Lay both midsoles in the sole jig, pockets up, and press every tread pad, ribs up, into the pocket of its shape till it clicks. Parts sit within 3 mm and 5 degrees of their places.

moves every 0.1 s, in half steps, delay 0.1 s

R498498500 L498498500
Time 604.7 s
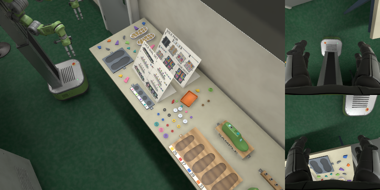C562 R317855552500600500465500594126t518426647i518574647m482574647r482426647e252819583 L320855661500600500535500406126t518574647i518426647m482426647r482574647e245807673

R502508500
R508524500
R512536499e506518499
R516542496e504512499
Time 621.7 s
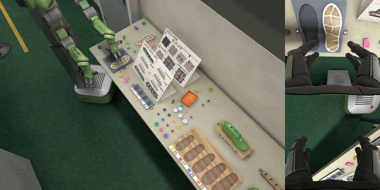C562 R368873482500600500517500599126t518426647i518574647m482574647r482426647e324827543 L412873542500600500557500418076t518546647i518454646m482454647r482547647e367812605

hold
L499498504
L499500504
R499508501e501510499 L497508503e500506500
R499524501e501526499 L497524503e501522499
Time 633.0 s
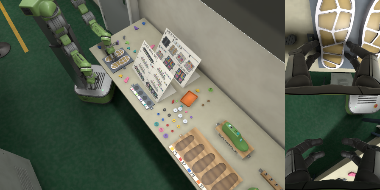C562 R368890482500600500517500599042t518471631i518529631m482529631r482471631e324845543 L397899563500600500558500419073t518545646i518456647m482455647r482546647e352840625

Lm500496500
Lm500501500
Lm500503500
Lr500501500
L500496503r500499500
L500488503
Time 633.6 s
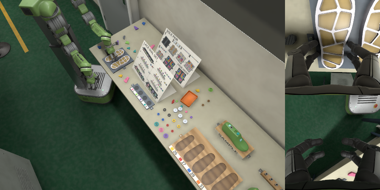C562 R368890482500600500517500599042t518471631i518529631m482529631r482471631e324845543 L398899563500600500558500419076t518546646i518454647m482453647r482550647e352840625

L499476501r500497500
L499464501r500496500
L499456501
L499462501
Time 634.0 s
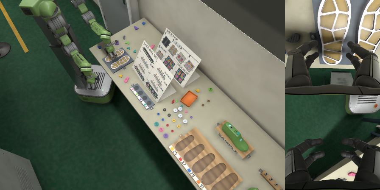C562 R368890482500600500517500599042t518471631i518529631m482529631r482471631e324845543 L398893563500600500558500419076t518546646i518454647m482454647r482547647e353839625

L499474501
L500486503
hold
L499498501
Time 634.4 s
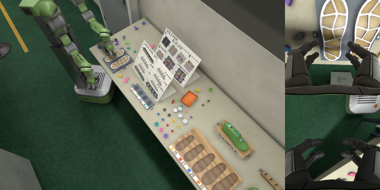C562 R368890482500600500517500599042t518471631i518529631m482529631r482471631e324845543 L398889563500600500558500419076t518546646i518454647m482454647r482546647e353836625

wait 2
Lt500504501i500496501m500496501r500504501
Lt500513503i500487502m500487502r500513502
Lt500519502i500478501m500479501r500522501
Lt500521499i500478499m500478499r500522499
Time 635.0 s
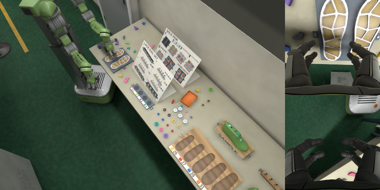C562 R368890482500600500517500599042t518471631i518529631m482529631r482471631e324845543 L398889563500600500558500419102t518559649i518441649m482440649r482560649e353836625

Lt500515498i500485498
hold
hold
hold
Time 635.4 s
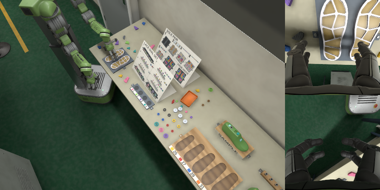C562 R368890482500600500517500599042t518471631i518529631m482529631r482471631e324845543 L398889563500600500558500419126t518574647i518427647m482426647r482573647e353836625

R511498506500494500500t500502500i500499500m500499500r500501500 Lt500496500i500502500m500503500r500498500
R528498512500486503500 Lt500490500i500508500m500508500r500492500
R558498519500470506500t500501500 Lt500489500i500511500m500511500r500489500
R583498528499456507500 Lt500490499i500511499m500510499r500490499
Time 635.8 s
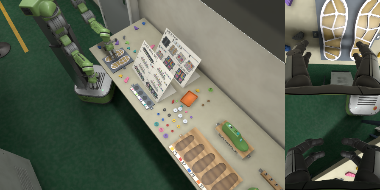C562 R375890484497600500505500600040t518472631i518528631m482528631r482472631e327844541 L398889563500600500558500419114t518565647i518434647m482434647r482565647e353836625

R599498532500446508500 Lt500493499i500510499m500510499r500490499
R606496534498440510500 Lt500495500i500511500m500511500r500489500
R610494532497436508500 Lt500495500i500512500m500512500r500488500
R610494529496436507500 Lt500494500i500513499m500512500r500488499
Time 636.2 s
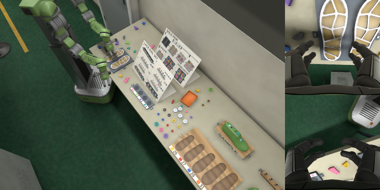C562 R394890490491600497468500595040t518472631i518528631m482528631r482472631e337843537 L398889563500600500558500419095t518557647i518446647m482446647r482554647e353836625

R614496525494436508500 L497498503t500493500i500512495m500512495r500488495
R617498525493438507500 Lt500492500i500513489m500512490r500488489
R607506524493446504500 Lt500492500i500513486m500513485r500487486
R590518524494456503500 Lt500491495i500510489m500510488r500490489
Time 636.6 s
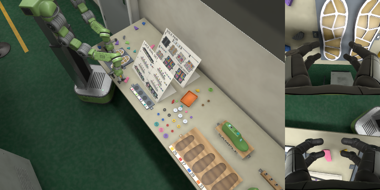C562 R419890495487598488429499570040t518472631i518528631m482528631r482472631e355840534 L398889563500600500558500419068t518548647i518464639m482463640r482537639e353836625

R558526516497470500500 Lt500491491i500503494m500503493r500497494
R527526507497484497500 Lt500491488i500502498m500502498r500498498
R508522503 Lt500489490
R499514501 Lt500493499i500505499m500505499r500494499
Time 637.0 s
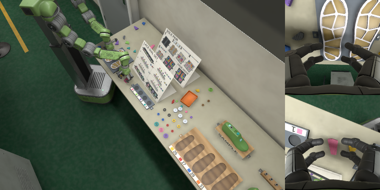C562 R431896498488598484417499555040t518472631i518528631m482528631r482472631e365838534 L398889563500600500558500419049t518535636i518470630m482470630r482530631e353836625

Lt500503504i500501500m500501500r500499500
Lt500501499i500499500
Lt500499496i500501500m500502500r500499500
Lt500493494i500507498m500507498r500493498
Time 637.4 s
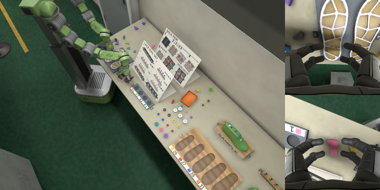C562 R430897498489598483417500555040t518472631i518528631m482528631r482472631e365839534 L398889563500600500558500419045t518533635i518472630m482472630r482528630e353836625

R499500501 Lt500500497i500499500m500500501r500501500
R497508503500496500500 Lt500498497i500503499m500503499r500497499
R493516504500492500500e497516503 Lt500500499i500495501m500496501r500504501
R493524504500492500500 Lr500503501
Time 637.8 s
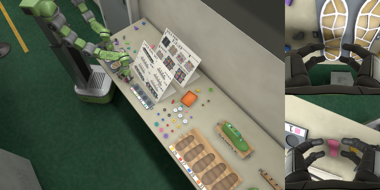C562 R430899498489598483416500554040t518472631i518528631m482528631r482472631e365840535 L398889563500600500558500419039t518529630i518475629m482475630r482525630e353836625

R496528504500494500500 Lm500496501
R499522501
R497518503 Lr500501500
R499510501
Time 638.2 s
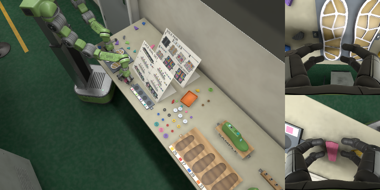C562 R430904498490598483414500551040t518472631i518528631m482528631r482472631e363842535 L398889563500600500558500419042t518529630i518471630m482471630r482528631e353837625

R499506501
hold
hold
hold
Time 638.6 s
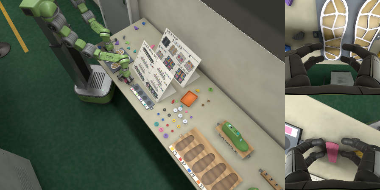C562 R430905498490598483414500551040t518472631i518528631m482528630r482472630e364843535 L397889563500600500558500419042t518529630i518471630m482471630r482529631e353837625

R497496503t500504500i500495500m500495501r500505501
R497490503
R499490501t500504500i500495500m500495500r500505500
Rt500503500i500495500m500495500r500505500
R497496503i500495500m500495500r500505500
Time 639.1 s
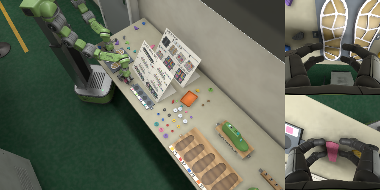C562 R430904498490598483414500551031t518477631i518523631m482523631r482477631e363843535 L398889563500600500558500419042t518529630i518471630m482471630r482529631e353837625

Rt500502500i500495500m500495500r500505500
Rt500503500i500495500m500495500r500505500
Rt500504500i500495500m500499500r500501500
Rt500504500i500495500m500500499r500500499
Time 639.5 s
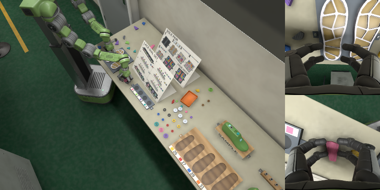C562 R430904498490598483414500551021t518480631i518517631m482519631r482481631e363843535 L398889563500600500558500419042t518529630i518471630m482471630r482529631e353837625

Rt500504500i500495500m500500499
Rt500504500i500495500
Rt500504500i500495500
Rt500504500i500495500
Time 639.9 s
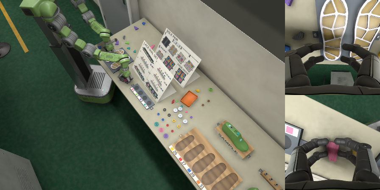C562 R430904498490598483414500551010t518485631i518511631m482520631r482481631e363843535 L398889563500600500558500419042t518529630i518471630m482471630r482529631e353837625

Rt500503500i500495500
Rt500503500i500495500
Rt500503500
Rt500503500
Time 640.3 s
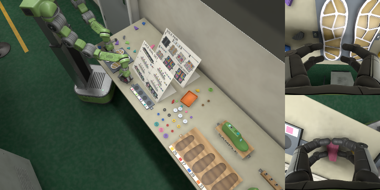C562 R430904498490598483414500551000t518489631i518505631m482520631r482481631e363843535 L398889563500600500558500419042t518529630i518471630m482471630r482529631e353837625

Rt500503500
Rt500504500
hold
Rt500504499
Rt500501498i500496498m500497499r500503499
Ri500495497m500496499
Rt500501498i500494497r500504499
hold
Ri500496498
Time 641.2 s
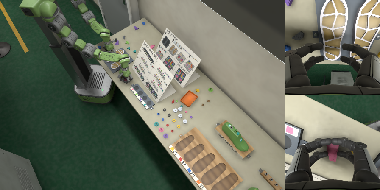C562 R430904498490598483414500551000t518491630i518504630m482519631r482481631e363843535 L398889563500600500558500419042t518529630i518471630m482471630r482529631e353837625

Rm500496498
Ri500497498
Rt500502498
hold
Rt500501498
Rt500501499
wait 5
Ri500498498
Lt500499500i500501500m500501500r500499500
R499492501 L504498510499504501500
R499482501i500498499 L513498519499512501500
R496466507500504500500e503498500 L528500540497528503500e505488517
R490452513500512500500e500490503 L545500563496546507500e504490513
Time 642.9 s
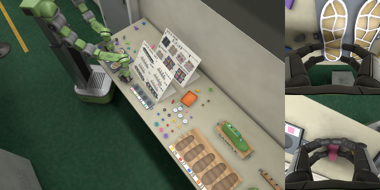C562 R430901498490598483414500551000t518491630i518504630m482519631r482481631e363842535 L400889565499600500553500415041t518528630i518472630m482472630r482528631e353836627

R481446524499526501500 L556498583496560510500
R471450539499544501500 L557496595496570513500
R460466556500562500500 L557498607497576514500
R453480566501574501500 L560500610501576513500
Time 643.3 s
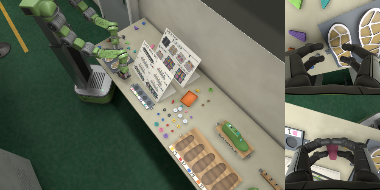C562 R425891504486598485429501571000t518491630i518504630m482519631r482481631e360840538 L411888583490599498509499400041t518528630i518472630m482472630r482528631e358832632

R448492570501580501500 L558510600503568511500
R448498573501582501500 L556520583504558510500
R453500574501584501500 L542528557503540506500
R454500576501584501500 L522532531501522501500
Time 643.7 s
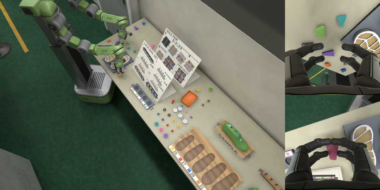C562 R416890517482598494473501596000t518491630i518504630m482519631r482481631e353837542 L422891602482598505467499406041t518528630i518472630m482472630r482528631e365828634

R455500575503582503500 L508526514
R458502572503580503500 L500518506501502499500
R465506562501568501500 L497508500
R474514551503556500500
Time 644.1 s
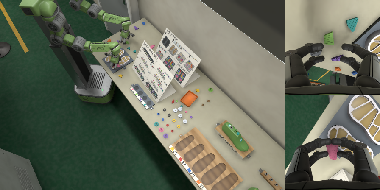C562 R407890533481598506532501595000t518491630i518504630m482519631r482481631e343833546 L426897606481598508458499409041t518528630i518472630m482472630r482528631e367829634

R484520535503538500500
R490522518501520501500
R496518507
R499512501
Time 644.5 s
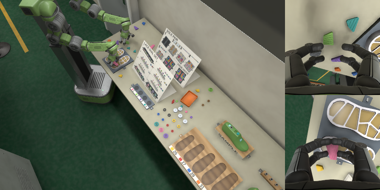C562 R403893541483598512559500581000t518491630i518504630m482519631r482481631e338833548 L425897606482598508458499409041t518528630i518472630m482472630r482528631e367829634

R499506501
hold
L499498501
hold
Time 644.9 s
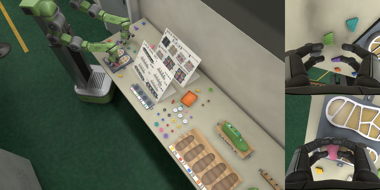C562 R403895541483598512559500581000t518491630i518504630m482519631r482481631e338834548 L426897606482598508458499409041t518528630i518472630m482472630r482528631e367829634

hold
hold
hold
hold
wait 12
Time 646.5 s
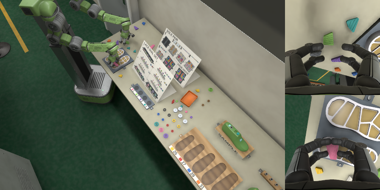C562 R403895541483598512559500581000t518491630i518504630m482519631r482481631e338834548 L426897606482598508458499409041t518528630i518472630m482472630r482528631e367829634

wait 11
R499500501500508500500 L501508507501498499500t500498500i500502500m500502500r500498500
R499502501500514500500 L504520513t500499500
R499504501500512500500 L503526514500498500500t500496499i500506498m500506498r500494498
R500506500499508499500 L503528511500498500500t501500500i500501500m500501500r500499500
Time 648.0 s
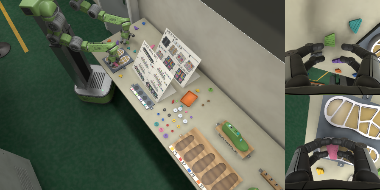C562 R403896541484598513563500578000t518491630i518504630m482519631r482481631e337834548 L426899607482598508459500409038t518527630i518473630m482473630r482527631e368830634

R500508500 L500526506500498500500t500497499i500505499m500505498r500495498
R499508501 L499518501t500500501i500499502m500499501r500501501
L499510501t500499500i500503500m500503500r500497500
L499506501t500500501i500498501m500498501r500502501
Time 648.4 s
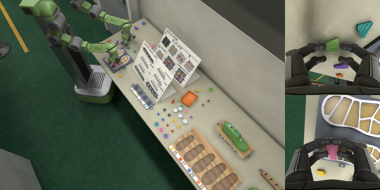C562 R404898541485598513566500575000t518491630i518504630m482519630r482481631e337835548 L427905609481598508460500408032t518525630i518477630m482477629r482523629e368832634

hold
Lm500498501
hold
Lt500501501i500498502
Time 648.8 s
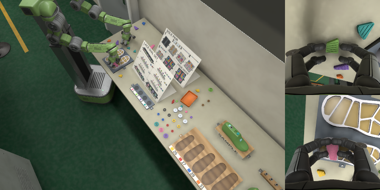C562 R403898541485598513566500575000t518491630i518504630m482519630r482481631e337835548 L427905608482598508460500408032t518524630i518476630m482476630r482524630e368833634

Li500497501
Li500497502
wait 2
Rt500501499i500499499m500497499 L496496501t500496501i500503501m500505500r500496501
Rt500495500i500506500m500499499r500501499 L496490501i500504501
Rt500488501i500516501m500503500r500497500 L499490501t500495500i500505500m500505500r500495500
R497496500t500486501i500519501m500504500r500496500 L499494501i500506500m500505500r500495500
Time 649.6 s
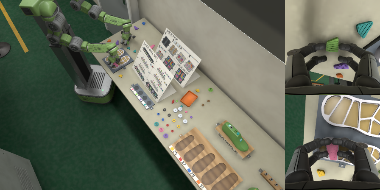C562 R404898541485598513566500575008t518486630i518510630m482519630r482481631e337835548 L427904609482598508460500408026t518520631i518479631m482480631r482521631e368832634

R497490500r500496500 Lt500497500i500506500m500505500r500495500
R497486500i500507500 Lt500503500i500500499m500505500r500495500
R499490501m500501500 Lt500503499m500505500r500495500
R499496501t500501500 Lm500505500r500495500
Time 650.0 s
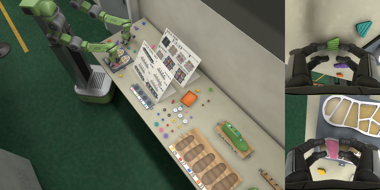C562 R403896541485598513566500576031t518476631i518523631m482523631r482477631e337834548 L427904609482598508460500408025t518521631i518481631m482485631r482516631e368832634

Rt500501500 Lm500505500r500495500
Lm500505500r500495500
Lm500505500r500495500
Lm500505500r500495500
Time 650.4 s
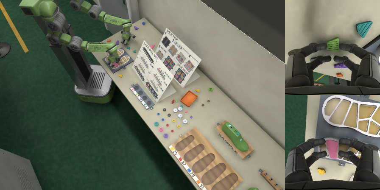C562 R404896541485598513566500575031t518477631i518524631m482523631r482477631e337834548 L427904609482598508460500408027t518523631i518480630m482491631r482510631e368832634

Lt500497500m500501499r500499499
Lt500494499i500504499m500503498r500497498
Lt500494500i500502500m500503499r500496499
Lm500503500
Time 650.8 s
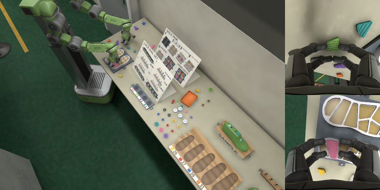C562 R403896541485598513566500575031t518477631i518524631m482523631r482477631e337834548 L427904609482598508460500408023t518519631i518480631m482494631r482507631e368832634

Rt500502500i500497500m500498500r500502500 Lt500496499i500503499m500502499r500498499
R493498504t500505500i500495500m500495500r500505500 Li500505498m500503498r500497498
R487498510i500495500r500505500
R490500510501500499500t500504500i500495500m500495500r500505500 Lr500497498
R494500506i500495500m500495500r500505500
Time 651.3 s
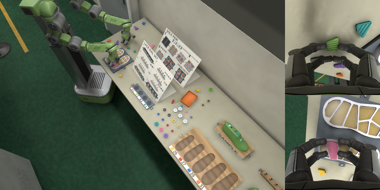C562 R402896542485598513566500575023t518481631i518520631m482519631r482481631e336834548 L427904608482598508460500408023t518518631i518480631m482494630r482506631e368832634

Rt500502500i500495500m500495500r500505500
R499500501t500503500i500495500m500495500r500505500
R499502501t500504500i500495500m500495500r500505500
Rt500504500i500496500m500496500r500504500
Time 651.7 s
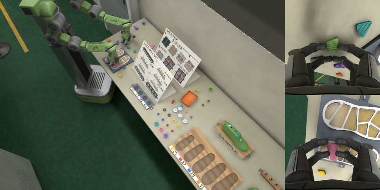C562 R402896543485598514566499575013t518485631i518513631m482513631r482487631e335834548 L427904609482598508460500408023t518518631i518480631m482494630r482506631e368832634

R497506500t500504500i500497500
R497512500t500500499i500499499r500501499
R497518500t500502498i500496498m500496498r500504498
R496526501t500500499i500499499m500499500r500500501
